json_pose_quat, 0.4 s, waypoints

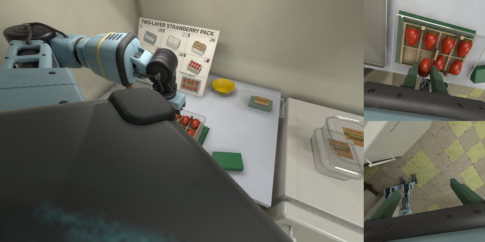R 330 -373 200, 0 0 -100, 0 -100 0, 110. L 305 381 104, 1 0 -100, 47 -88 0, 27. Base. Head 53 50. Camera 125 62 525, 39 52 -76, 80 -60 0
{"right": {"position": [0.330, -0.373, 0.200], "rotation": [0.000, -1.000, 0.000, -0.001], "gripper": 0.110}, "left": {"position": [0.305, 0.381, 0.104], "rotation": [0.001, 0.970, 0.241, 0.005], "gripper": 0.027}, "base": [0.000, 0.000, 0.000], "head": [0.928, 0.866]}

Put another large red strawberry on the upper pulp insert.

{"left": {"position": [0.305, 0.380, 0.072], "rotation": [0.000, 0.971, 0.241, 0.005], "gripper": 0.025}}
